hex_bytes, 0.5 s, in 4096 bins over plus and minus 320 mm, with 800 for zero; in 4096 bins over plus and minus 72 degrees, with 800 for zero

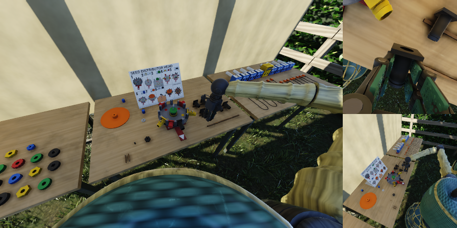R 247 575 498, 0 100 1, 86 0 51, 27. Base. Head -4 48. Camera 1494, 0 74 67, 100 0 0

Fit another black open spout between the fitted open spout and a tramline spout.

91B5726FE7FF7F0602D828008007FF800800
